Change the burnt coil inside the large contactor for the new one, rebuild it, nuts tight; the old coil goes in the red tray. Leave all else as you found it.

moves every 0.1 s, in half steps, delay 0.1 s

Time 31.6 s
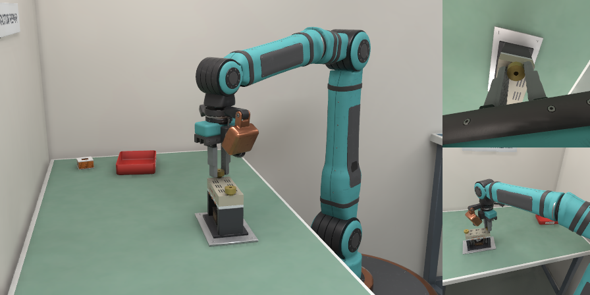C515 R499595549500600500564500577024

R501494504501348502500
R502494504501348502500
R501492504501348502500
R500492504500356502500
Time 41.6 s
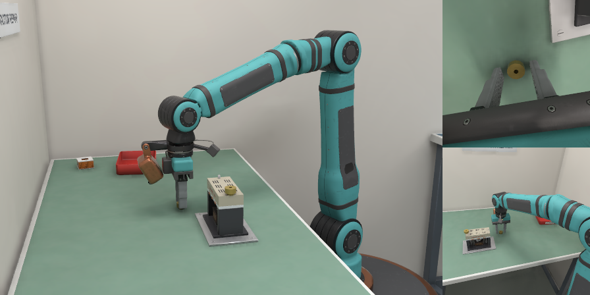C515 R474617566500600500519500402041

R510366489500588500500
R515362483500604500500
R525364469498612500500
R535374452498614500500
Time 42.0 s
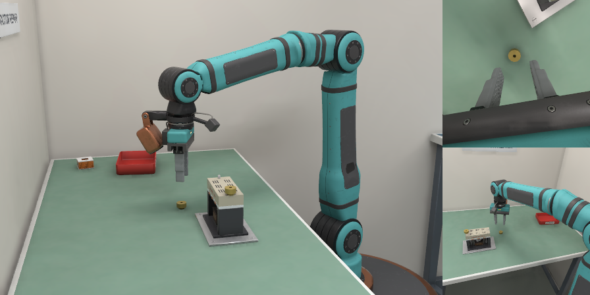C515 R476597564500600500473500404041

R549400431500614500500
R562430410500614500505
R573460396500616500500
R579480388499616499500
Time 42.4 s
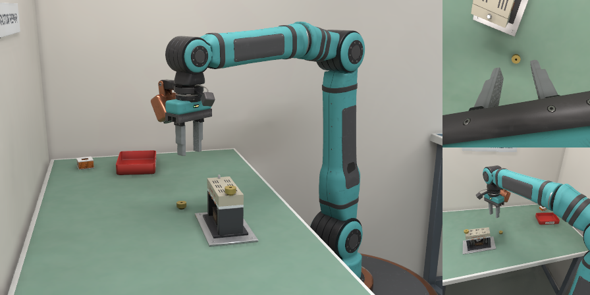C515 R483582553499600500422500438046

R582492384498616499500
R581500383499614497500
R581508383499606498500
R576518391498594500500
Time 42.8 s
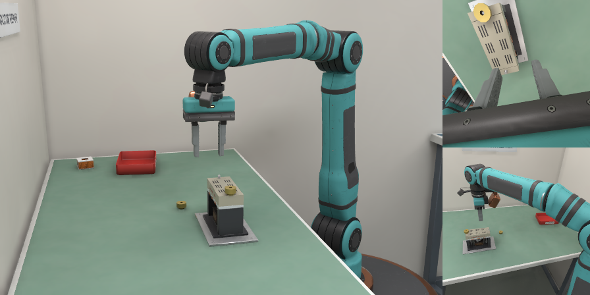C515 R496580534499600501400499497046

R559534419498566500500
R536546451
R517538481499516498500
R506524494
